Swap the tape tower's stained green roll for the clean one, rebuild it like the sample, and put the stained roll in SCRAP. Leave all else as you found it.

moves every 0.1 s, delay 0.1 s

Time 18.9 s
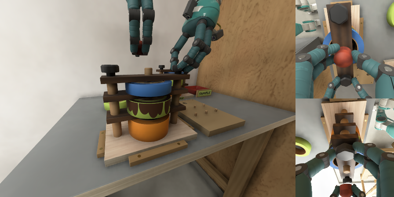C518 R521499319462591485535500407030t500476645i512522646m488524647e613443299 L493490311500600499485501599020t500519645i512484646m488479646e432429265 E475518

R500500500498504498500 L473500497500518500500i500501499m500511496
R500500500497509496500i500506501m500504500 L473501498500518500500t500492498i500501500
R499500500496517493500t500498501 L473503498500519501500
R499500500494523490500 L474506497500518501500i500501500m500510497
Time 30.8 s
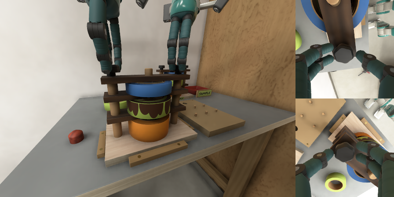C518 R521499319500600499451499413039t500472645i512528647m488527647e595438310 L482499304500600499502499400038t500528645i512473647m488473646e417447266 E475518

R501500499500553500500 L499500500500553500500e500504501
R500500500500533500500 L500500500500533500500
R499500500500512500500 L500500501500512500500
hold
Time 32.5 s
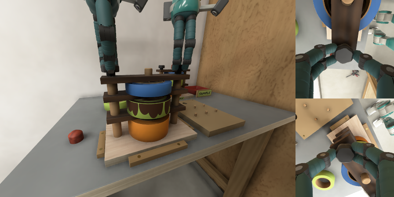C518 R521499319501600499495499400025t500478645i512519646m488521646e595439311 L482499304500600499546499411025t500521645i512479646m488479646e417445266 E475518

R498499499500442500500 L500499500500442501500
R499499498500441500500 L500499500501442500500
R499499498500442500500 L499499500501442500500
R499499498499442500500e500502501 L499499500500442500500e502486496
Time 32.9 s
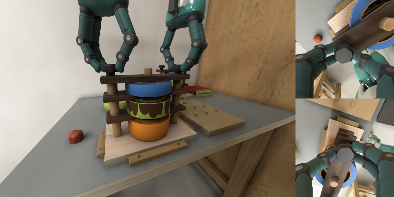C518 R521499319501600500574499433025t500478645i512519646m488521646e595440311 L482499304500600499598500479025t500521645i512479647m488479646e418442265 E475518

R499499498499441500500 L499499501500442500500
R500499498500441500500 L499499500500441501500
R500499498500442500500 L499499500500441501500
R501499498500442500500e500502500 L499499500501442501500
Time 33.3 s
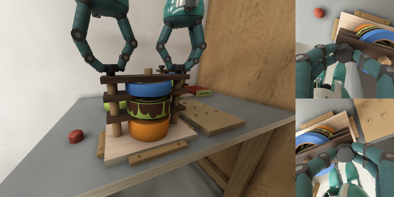C518 R520499319500600500599500514025t500478645i512519646m488521647e595442312 L482499304500600499578501563025t500522645i512479647m488479646e419436264 E475518

R501499498500441500500 L499499500501442500500
R501499498500441500500 L499499500500442500500
R502499499500442499500 L499499499500442500500e505484494
R502499499500442499500 L499499499500442501500
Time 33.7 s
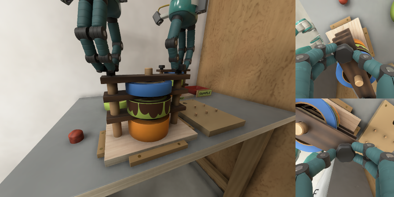C518 R520499318500600500552500586025t500478645i512519646m488521647e595444313 L482499304500600499501501600025t500521645i512479647m488479646e420432262 E475518

R502499499500442500500e501503501 L500499499500442501500
R502499500499442500500 L500499499500442500500
R502499500500442499500 L500499499500442500500
R502499500500442499500e500502501 L500499499500442500500
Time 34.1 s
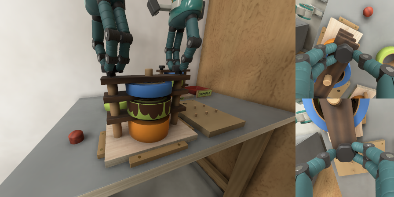C518 R521499318500600499467501594025t500478645i512519646m488521647e595446313 L482499304500600499423500564025t500521645i512479647m488479646e423425260 E475518

R502499501500445500500 L500498499500446500500
R502499501500466500500 L500498499500466500500
R501499501500488500500 L500499500500488501500
hold
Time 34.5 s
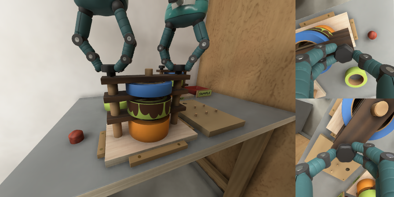C518 R521499318500600500412501547025t500478645i512520646m488521647e595448313 L481499304500600499400500496025t500521645i512479647m488479646e426420258 E475518

hold
R501499501500502500500t500511497i500493499m500490497 Lt500489496i500509497m500509497
R500499500500503500500t500504499i500498499m500497499 L500499500500502500500t500496499i500503499m500503499
R500499500500506500500t500499500i500501500m500501500 L500499500500506500500t500501500i500499500m500499500
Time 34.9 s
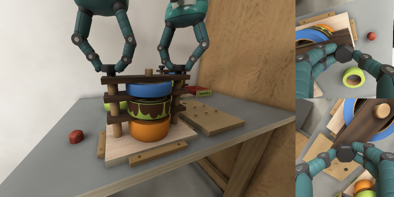C518 R521499318500600499412501547025t500478645i512520646m488521647e595448313 L481499304499600499400499496025t500521645i512479647m488479646e426420258 E475518

R500500500500512500500t500498500i500502500m500502500 L500499500500512500500t500502500i500498500m500498500
R500500500500531500500t500497500i500503500m500503500 L500499500500530500500t500503500i500497500m500497500
R500500500500549500500t500496500i500504500m500504500e500494499 L500500500500548500500t500504500i500496500m500496500
R500500500500556500500 L500501501500556500500t500504500i500496500m500496500
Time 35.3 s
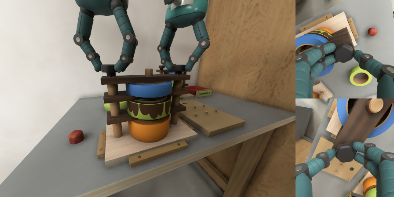C518 R521499318500600499426501567030t500475645i512522646m488524647e595447313 L481499304499600499402499520030t500524645i512476647m488476647e425422258 E475518

R500500500500557500500i500503500m500503500 L501500501499557500500t500503500
R499500500500558500500i500503500 L501500500499558500500t500502500
R499500500500558500500e498494498 L501501500500558499500e495511505
R499500500500558500500t500499500 L500500500500558499500
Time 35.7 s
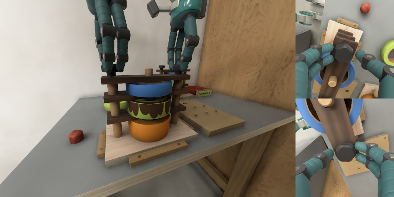C518 R521499318501600499514501599038t500472645i512526646m488527647e595445313 L482499304499600499462501592038t500528646i512472647m488473647e421430261 E475518

R500499500500558500500 L500499500500558500500
R500500500500558500500 L501501499500558500500
R500500501501558500500e499494498 L501500500500558500500
R500500501500557500500 L500500500500557500500
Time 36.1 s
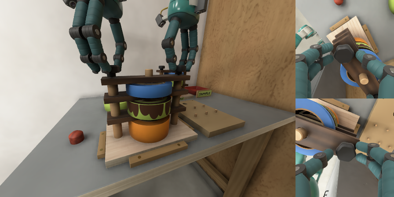C518 R521499318500600499579500562039t500471646i512527646m488528647e595444312 L482499304500600499537501593039t500528646i512472647m488472647e420434263 E475518

R499499500500558500500 L500500499499557500500
R500500500500558500500e499495498 L501500499500558500500e500508503
R500500501500557500500 L501500500500558500500
R500500501500558500500 L500500500500558500500
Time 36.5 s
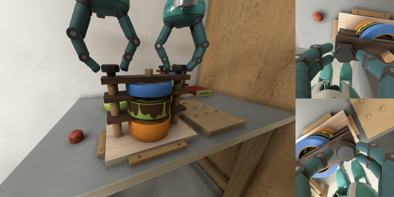C518 R520499318501600499598499479039t500471646i512527646m488528647e595441312 L482499304500600499595501531039t500528646i512472647m488472647e419439264 E475518

R500500500500558500500 L500501500499557499500
R500500500500558500500e501493497 L499501499499558500500
R501500500500558500500 L500500499500558500500
R501499500500557500500 L500500499500558500500e499505501
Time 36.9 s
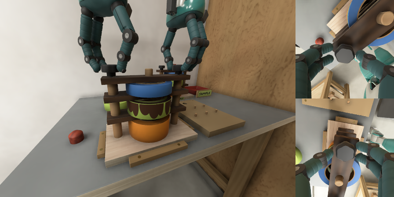C518 R520499318500600499546499411039t500471646i512527646m488528647e595440311 L482499304499600499585500447039t500528646i512472647m488472647e418444266 E475518

R501500500500557500500 L500500500499557500500
R500500500500558500500 L499500500499558500500
R500500500500558500500 L499500500499558499500
R500500500500558500500e498494498 L500499500500558499500
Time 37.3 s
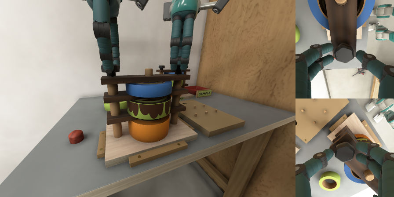C518 R521499319500600499461499408039t500471646i512527646m488528647e595438310 L482499304499600499513499401039t500528646i512472647m488472647e418447267 E475518

R501500500500554500500 L500500500500554500500
R501500500500533500500 L500500500500533500500
R500500500500512500500
L500500501500502500500
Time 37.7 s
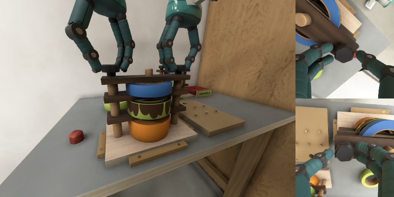C518 R521499319500600499410500456039t500471646i512527646m488528647e595437310 L482499304500600500444499417039t500528646i512472647m488472647e417450267 E475518

hold
L500500500
Rt500504500i500496500m500495499 Lt500496500i500505500m500504500
R500500500500498500500t500512500i500489500m500487499 L500500499500498500500t500488500i500513500m500512500
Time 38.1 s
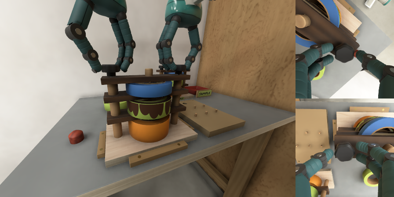C518 R521499319500600500409500458038t500472645i512527646m488527647e595436310 L482499304500600500443499418038t500528646i512473647m488473647e417450267 E475518

R500500500500497500500t500512500i500489500m500487500 L500500500500497500500t500488500i500513500m500512500
R500500500500496500500t500503500i500489500m500489500 L500500500500496500500t500494500i500505500m500505500
R500500500500492500500t500504498i500500499m500500499 L500500500500492500500t500495497i500504497m500502498
R500501500500473500500t500511495i500496497m500496496 L500501500500473500500t500489495i500508496m500506497
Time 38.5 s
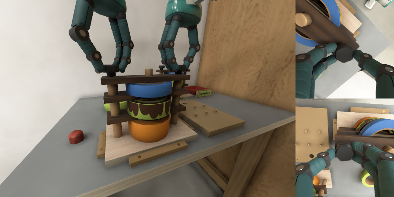C518 R521499319500600500412500453027t500476647i512520648m488519648e595437310 L482498304500600500447499415027t500523647i512479648m488479648e417450267 E475518

R500501500500453500500t500517493i500492496m500492496 L500500500500453500500t500485493i500511495m500510496
R500500500500443500500e499502501 L501499500500443500500e501489498
R499499500500441499500t500516495i500490497m500489497 L501499501501441500500t500484494i500513496m500511496
R499499499500442500500t500515495 L500499501501442501500m500511497
